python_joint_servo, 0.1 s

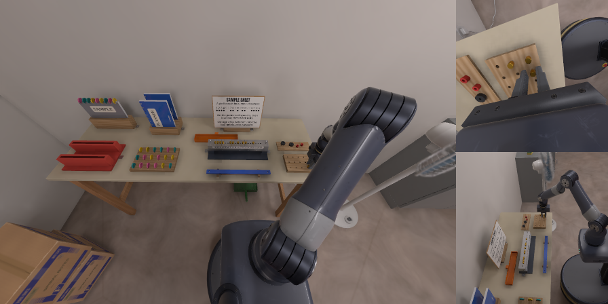R joints 35 49 83 0 48 -125, 456 -282 48, 0 0 -100, -100 1 0, 19. Torso joints 505. Base. Head 0 52. Camera 16 152 723, 62 0 -79, 0 -100 0
arm.servo_j([0.618, 0.862, 1.443, -0.003, 0.838, -2.176])
arm.gripper.move(0.019)
torso.move(0.505)
base.move(0.000, 0.000, 0.000)
head.move(-0.001, 0.907)

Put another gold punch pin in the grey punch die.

arm.servo_j([0.617, 0.872, 1.446, -0.003, 0.825, -2.175])
head.move(-0.003, 0.907)
